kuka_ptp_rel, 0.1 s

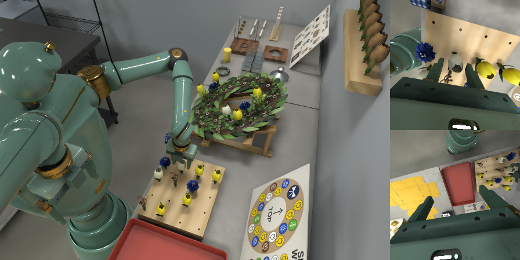R joints 132 42 -80 117 -99 136 -147, 307 -165 432, 0 0 -100, 0 100 0, 110. L joints 102 48 -117 119 110 -82 4, 390 213 83, -5 0 -100, 100 1 -5, 52. Torso joints 363. Base. Camera 662 -338 971, -24 62 -75, 94 35 -1

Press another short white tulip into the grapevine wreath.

L: PTP_REL {A1 -0.69, A2 -0.21, A3 -0.09, A4 -0.41, A5 -0.62, A6 0.35, A7 -0.13}
